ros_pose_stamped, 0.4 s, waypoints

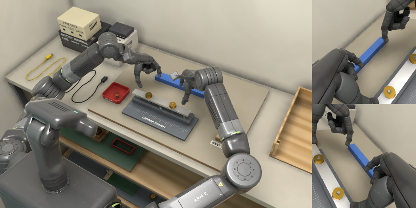R 606 -61 1002, -9 27 -96, 82 57 8, 50, tips 15 2 124, 15 91 125, 6 44 74, -10 41 64, -22 40 58. L 605 85 1001, -7 -27 -96, -91 42 -5, 50, tips 16 -2 125, 15 -91 125, 6 -44 74, -10 -41 65, -22 -39 59. Base. Camera -140 -474 1876, 55 40 -74, 53 -84 -6
right_pose: {position: {x: 0.6065, y: -0.0609, z: 1.0019}, orientation: {x: -0.454, y: -0.879, z: -0.099, w: 0.104}}
right_gripper: {position: 0.0498}
right_thumb: {thumb_x: 0.0150, thumb_y: 0.0024, thumb_z: 0.1244}
right_index: {index_x: 0.0151, index_y: 0.0910, index_z: 0.1252}
right_middle: {middle_x: 0.0064, middle_y: 0.0435, middle_z: 0.0741}
right_ring: {ring_x: -0.0104, ring_y: 0.0411, ring_z: 0.0644}
right_little: {little_x: -0.0220, little_y: 0.0397, little_z: 0.0581}
left_pose: {position: {x: 0.6046, y: 0.0851, z: 1.0015}, orientation: {x: 0.529, y: -0.837, z: 0.097, w: 0.101}}
left_gripper: {position: 0.0498}
left_thumb: {thumb_x: 0.0162, thumb_y: -0.0024, thumb_z: 0.1245}
left_index: {index_x: 0.0147, index_y: -0.0907, index_z: 0.1252}
left_middle: {middle_x: 0.0065, middle_y: -0.0437, middle_z: 0.0740}
left_ring: {ring_x: -0.0103, ring_y: -0.0407, ring_z: 0.0650}
left_little: {little_x: -0.0217, little_y: -0.0395, little_z: 0.0591}
base: {forward: 0.0000, left: 0.0000, turn_left: 0.000}

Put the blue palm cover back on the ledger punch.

right_pose: {position: {x: 0.6632, y: -0.0846, z: 0.9956}, orientation: {x: -0.580, y: -0.747, z: -0.227, w: 0.231}}
right_gripper: {position: 0.0502}
right_thumb: {thumb_x: 0.0151, thumb_y: 0.0017, thumb_z: 0.1242}
right_index: {index_x: 0.0152, index_y: 0.0915, index_z: 0.1258}
right_middle: {middle_x: 0.0065, middle_y: 0.0436, middle_z: 0.0743}
right_ring: {ring_x: -0.0104, ring_y: 0.0401, ring_z: 0.0656}
right_little: {little_x: -0.0215, little_y: 0.0387, little_z: 0.0596}
left_pose: {position: {x: 0.6636, y: 0.1119, z: 0.9942}, orientation: {x: 0.617, y: -0.714, z: 0.234, w: 0.234}}
left_gripper: {position: 0.0501}
left_thumb: {thumb_x: 0.0150, thumb_y: -0.0023, thumb_z: 0.1245}
left_index: {index_x: 0.0147, index_y: -0.0912, index_z: 0.1251}
left_middle: {middle_x: 0.0065, middle_y: -0.0437, middle_z: 0.0737}
left_ring: {ring_x: -0.0103, ring_y: -0.0407, ring_z: 0.0657}
left_little: {little_x: -0.0214, little_y: -0.0395, little_z: 0.0589}
base: {forward: 0.0001, left: 0.0000, turn_left: 0.000}
